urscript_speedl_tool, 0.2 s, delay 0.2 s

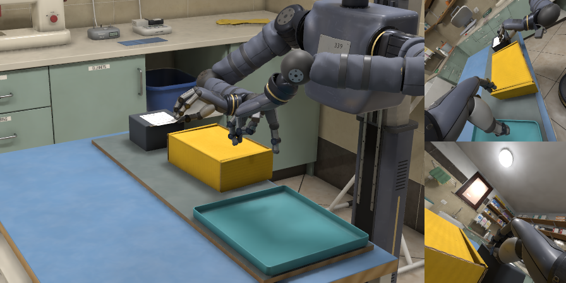R -85 578 1757, -83 50 -24, -48 -86 -14, 0, tips 15 39 124, 22 50 125, 4 51 125, -12 49 122, -28 49 110. L 103 541 1455, 0 100 0, 82 0 -57, 86, tips 15 4 124, 24 -97 125, 6 -97 126, -9 -40 66, -22 -39 60. Base. Camera 1562, 0 35 94, 100 -1 0

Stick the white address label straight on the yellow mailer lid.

speedl(in_tool([0.008, 0.128, -0.050, 0.09, 0.54, -0.44]), a=5) # right
rq_move(255) # right
set_thumb([0.000, 0.000, 0.000]) # right
set_index([0.000, 0.000, 0.000]) # right
set_middle([0.000, 0.000, 0.000]) # right
set_ring([0.000, 0.000, 0.000]) # right
set_little([0.000, 0.000, 0.000]) # right
speedl(in_tool([0.000, 0.000, 0.000, 0.00, 0.00, 0.00]), a=5) # left
rq_move(25) # left
set_thumb([0.000, 0.000, 0.000]) # left
set_index([0.000, 0.000, 0.000]) # left
set_middle([0.000, 0.000, 0.000]) # left
set_ring([0.000, 0.000, 0.000]) # left
set_little([0.000, 0.000, 0.000]) # left
set_base([0.000, 0.000, 0.00])
